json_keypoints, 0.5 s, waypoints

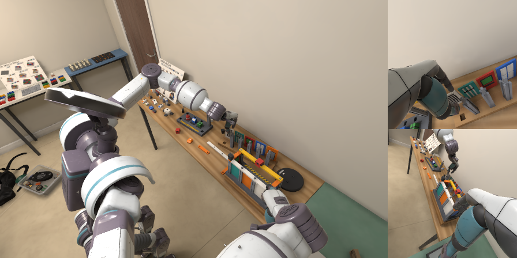R 430 -569 344, 0 0 -100, 71 70 0, 119, tips 21 -14 152, 30 130 154, 6 130 154. L 778 -48 178, 4 2 -100, -97 -25 -4, 18, tips 21 -31 153, 23 -85 154, 8 -54 93. Camera 105 -689 1065, 39 62 -68, 78 -61 -11
{"right": {"points": [430.2, -568.2, 463.7, 381.0, -617.5, 343.8, 479.7, -519.6, 343.6], "thumb": [21.4, -13.7, 151.9], "index": [29.9, 129.7, 153.6], "middle": [5.8, 130.3, 154.5]}, "left": {"points": [773.9, -50.2, 298.3, 759.6, -52.8, 177.7, 796.8, -43.3, 179.2], "thumb": [21.2, -30.9, 153.3], "index": [23.1, -85.2, 154.4], "middle": [8.3, -54.3, 92.7]}}

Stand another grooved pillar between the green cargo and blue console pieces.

{"right": {"points": [429.9, -567.9, 463.8, 380.8, -617.1, 343.7, 479.5, -519.2, 343.8], "thumb": [21.2, -13.5, 151.9], "index": [30.0, 129.5, 153.6], "middle": [5.7, 130.2, 154.5]}, "left": {"points": [771.5, -68.2, 278.6, 756.8, -71.1, 158.0, 794.5, -61.5, 159.4], "thumb": [21.4, -30.5, 153.3], "index": [23.0, -84.9, 154.3], "middle": [8.1, -54.6, 92.1]}}
